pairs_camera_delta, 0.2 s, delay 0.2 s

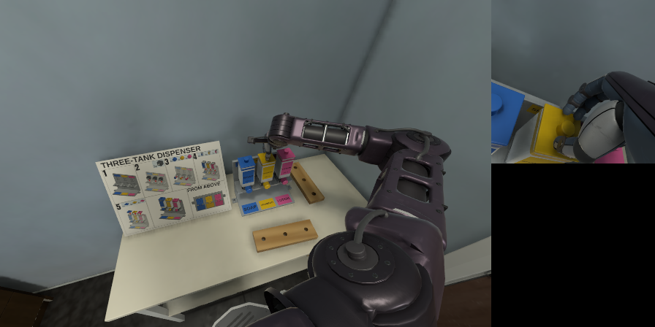R 78 -34 638, -4 69 72, 4 -72 69, 27, tips 13 21 104, 21 58 105, 4 62 105, -8 35 49, -18 34 44. Base. Head -36 45. Camera 680, 0 -70 -71

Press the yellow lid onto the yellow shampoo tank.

position x=+1 y=-3 z=-4 grip=+2 thumb thumb_x=+0 thumb_y=-1 thumb_z=+1 index index_x=-1 index_y=+3 index_z=+1 middle middle_x=+0 middle_y=-2 middle_z=+1 ring ring_x=+0 ring_y=+0 ring_z=+4 little little_x=+0 little_y=-1 little_z=+4
